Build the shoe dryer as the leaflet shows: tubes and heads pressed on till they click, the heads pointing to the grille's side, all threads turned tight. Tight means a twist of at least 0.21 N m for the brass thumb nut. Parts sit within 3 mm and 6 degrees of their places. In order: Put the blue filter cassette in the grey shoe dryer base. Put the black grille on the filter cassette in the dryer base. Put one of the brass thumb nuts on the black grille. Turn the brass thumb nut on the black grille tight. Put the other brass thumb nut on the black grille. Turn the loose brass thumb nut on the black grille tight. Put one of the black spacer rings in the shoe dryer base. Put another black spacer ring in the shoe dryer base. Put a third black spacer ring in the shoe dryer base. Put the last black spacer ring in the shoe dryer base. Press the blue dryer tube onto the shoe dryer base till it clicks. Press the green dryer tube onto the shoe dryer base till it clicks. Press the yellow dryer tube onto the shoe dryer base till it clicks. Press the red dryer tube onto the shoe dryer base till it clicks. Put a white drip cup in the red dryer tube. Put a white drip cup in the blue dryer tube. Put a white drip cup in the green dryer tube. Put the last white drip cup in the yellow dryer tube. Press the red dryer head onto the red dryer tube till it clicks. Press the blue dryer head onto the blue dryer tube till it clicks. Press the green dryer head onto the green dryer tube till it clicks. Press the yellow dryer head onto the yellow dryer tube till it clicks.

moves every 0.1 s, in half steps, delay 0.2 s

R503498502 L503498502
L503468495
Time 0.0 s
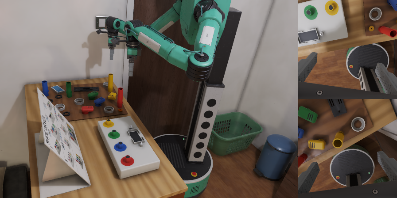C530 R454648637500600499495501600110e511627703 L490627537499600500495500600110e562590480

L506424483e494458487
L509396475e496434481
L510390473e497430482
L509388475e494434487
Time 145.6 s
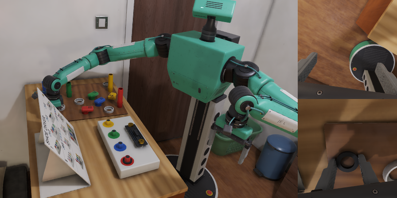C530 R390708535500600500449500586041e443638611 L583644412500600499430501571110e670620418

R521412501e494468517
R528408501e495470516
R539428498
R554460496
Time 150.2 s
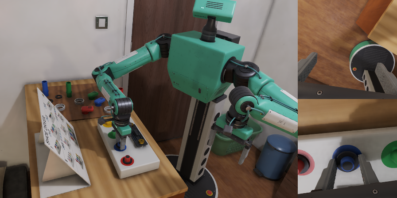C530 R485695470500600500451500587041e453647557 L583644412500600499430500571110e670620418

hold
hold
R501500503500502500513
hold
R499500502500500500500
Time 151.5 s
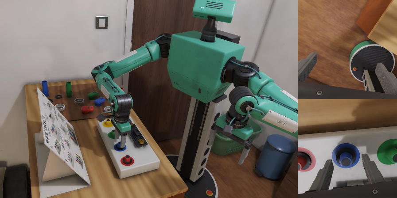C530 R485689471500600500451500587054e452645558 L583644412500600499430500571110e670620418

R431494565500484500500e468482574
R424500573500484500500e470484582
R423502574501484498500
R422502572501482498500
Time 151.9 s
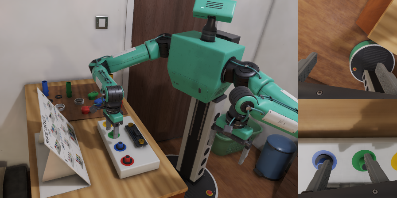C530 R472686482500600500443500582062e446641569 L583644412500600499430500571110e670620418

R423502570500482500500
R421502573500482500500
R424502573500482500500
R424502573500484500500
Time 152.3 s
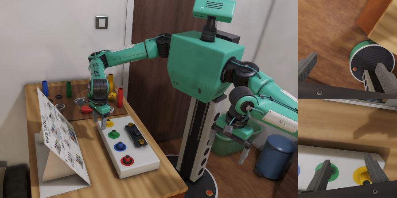C530 R455686498500600500432500574062e442638588 L583644412500600499430500571110e670620418

R424502573500484500500e497476569
R422502572500482500500
R422502572500482500500
R422502572501484498500
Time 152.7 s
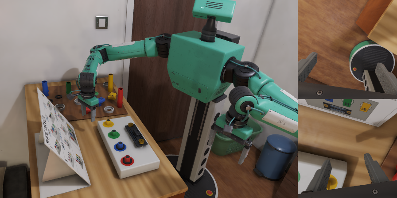C530 R438687514500600500423500564062e441634605 L583644412500600499430500571110e670620418

R424502573500484500500
R425502571500482500500
R422502572502482501500
R423502570500482500500e507480535
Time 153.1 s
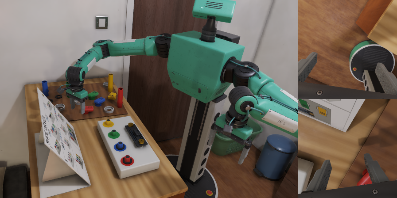C530 R421688529500600500416501553062e442630619 L583644412500600499430501571110e670620418

R424504568500484500500
R423504570500484500500
R425506571500482500500
R426506569500482500500
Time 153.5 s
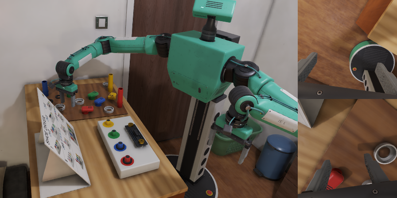C530 R403689544501600500409500542062e444626627 L583644412500600499430501571110e670620418

R424506573500482500500
R423506570499482502500
R424508568499484502500
R427508568500484500500
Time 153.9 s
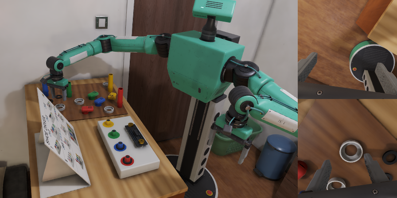C530 R386691560501600500404501529062e445625631 L583644412500600499430501571110e670620418

R432508563502484501500e491500480
R445510550501486503500e489500479
R461510537499490502500e491504480
R478506519
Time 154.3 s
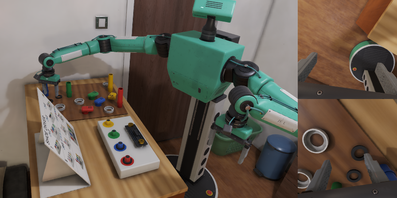C530 R370693574501600500402501517062e444625630 L583644412500600499430501571110e670620418

hold
hold
hold
hold
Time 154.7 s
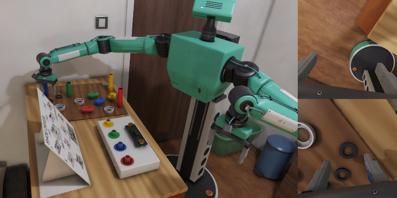C530 R366695578500600500401500514062e444626628 L583643412500600499430501571110e670620418

hold
R503496499
R504496498
hold
hold
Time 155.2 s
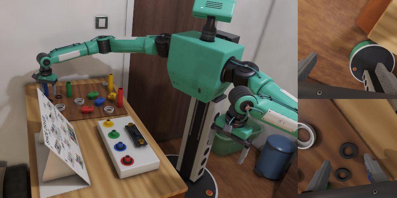C530 R366694578500600500401500514062e444626628 L583644412500600499430501571110e670620418

hold
R501530503
R500560504
R501562503
R501544503
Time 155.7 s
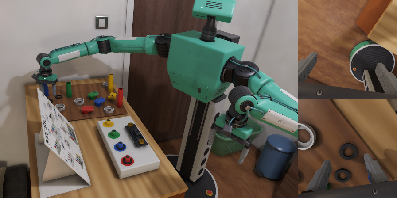C530 R366697578500600500401500514062e444626628 L583644412500600499430501571110e670620418

R502524501
R502508501
hold
hold
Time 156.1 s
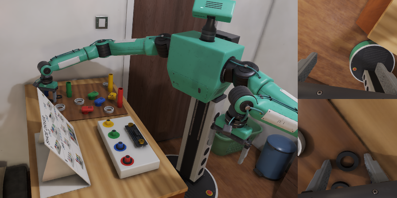C530 R366708578500600500401500514062e444631625 L583644412500600499430501571110e670620418

R503498499500500500472
hold
hold
hold
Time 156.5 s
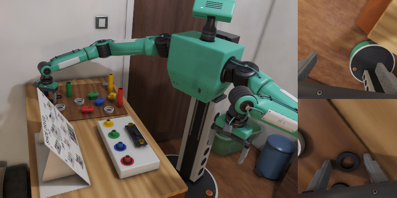C530 R366708578500600500401500514049e444631625 L583644412500600499430501571110e670620418

hold
R502496501500500500493
hold
R502498501
R502498501500500500504
R504494500
R514474492500502500500
R528454482502506501505
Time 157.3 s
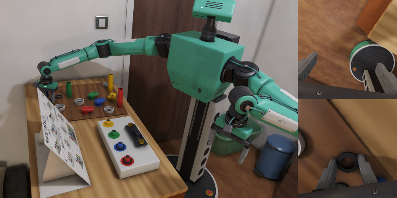C530 R366708578500600500401500514039e444631625 L583644412500600499430501571110e670620418

R551452464502510501500
R572460446500514500500e503482521
R584470437500518500500e504486517
R587478437500518500500e504494512
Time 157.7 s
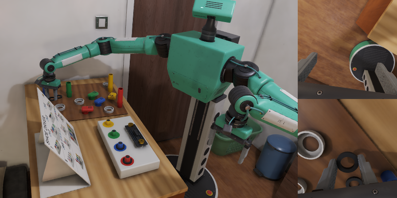C530 R374700572500600500402499520039e445628629 L583643412500600499430501571110e670620418

R588482435498518499500e501500503
R588482435498518499500e497502493
R588482435501518498500e495504485
R588482435501518498500e494508480
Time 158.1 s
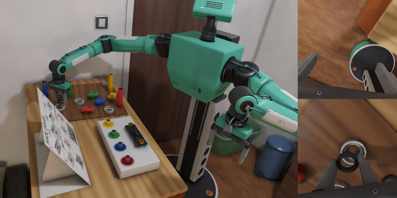C530 R392695557499600500406500533039e446626633 L583644412500600499430501571110e670620418

R586480434500518500500e493510477
R586480434500518500500e492512471
R585480435500518500500e490512463
R588482435500518500500e489512458
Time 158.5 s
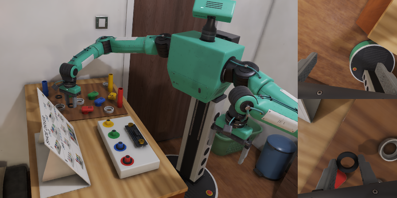C530 R411691542500600500411500546039e445627630 L583644412500600499430501571110e670620418

R588484435500518500500
R585486435500518500500
R585486435500518500500
R586488434498518499500
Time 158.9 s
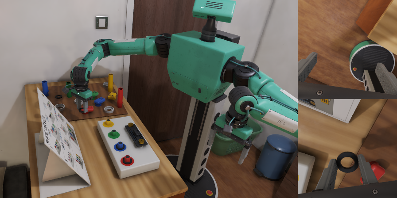C530 R430688528500600501418500558039e442630621 L583644412500600499430501571110e670620418

R585488435498518499500
R587490437499518502500e497516422
R585490435499518502500e500518417
R586492434500518500500e503520412
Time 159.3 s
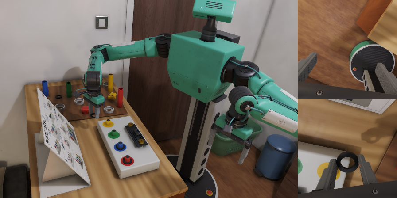C530 R449686513500600500427500568039e441634608 L583644412500600499430501571110e670620418

R585494435500518500500e509520411
R579496441500516500500e513520416
R565508453498514499500e515522434
R544516468498510499500
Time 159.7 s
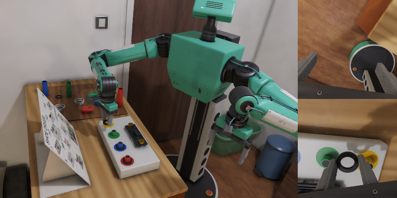C530 R468684498500600501437499578039e442638589 L583644412500600499430501571110e670620418

R523512486
hold
hold
hold
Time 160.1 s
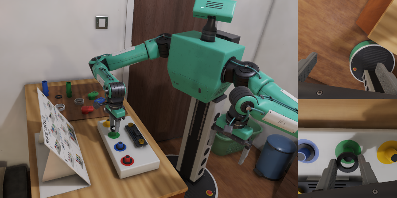C530 R476687492500600500442500581039e444642579 L583644412500600499430500571110e670620418

hold
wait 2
R498500503
hold
R500498504
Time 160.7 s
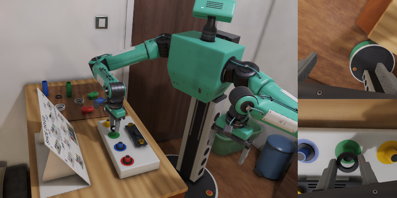C530 R476687492500600500442500581039e444642579 L583644412500600499430500571110e670620418

hold
hold
R499504502
R496510502
R496512502
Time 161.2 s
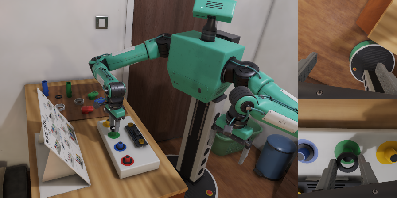C530 R476687492500600500442500581039e444642579 L583644412500600499430500571110e670620418

R499512502
R501514503
R501518503
R501524503
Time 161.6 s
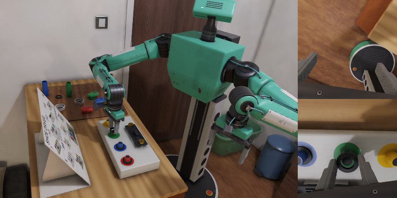C530 R475690492500600500442500581039e445643580 L583644412500600499430500571110e670620418

R501526503
R501520503
R501512503
hold
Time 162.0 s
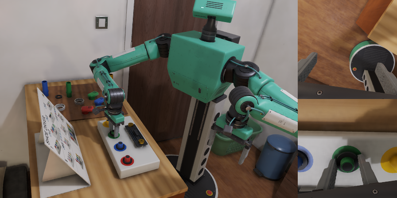C530 R475695492500600500442500581039e445645580 L583644412500600499430500571110e670620418

hold
R501500503500500500516
hold
hold
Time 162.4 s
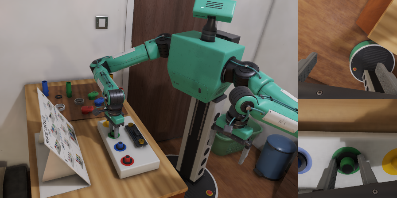C530 R475696492500600500442500581038e446646580 L583644412500600499430500571110e670620418

hold
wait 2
R498468503
R493440507499502502500
R481442519499504502500
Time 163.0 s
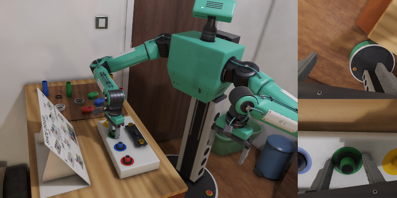C530 R475696492500600500442500581054e446646580 L583644412500600499430500571110e670620418

R468462536500506500508
R448478557501510498500e484476563
R430488574500512500500e486474583
R424492580500512500500e491476593
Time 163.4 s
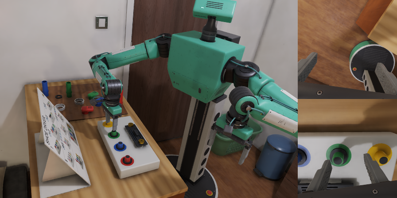C530 R470685497500600500445500583062e443642584 L583644412500600499430500571110e670620418

R423494582500514500500e496476592
R423494582500514500500
R426494581500514500500
R423492582500514500500
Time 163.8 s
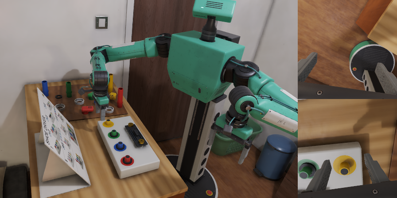C530 R453684515500600500453500588062e441636604 L583644412500600499430500571110e670620418

R424492580500514500500
R424492580503514499500
R424494580503514499500
R425492578500512500500
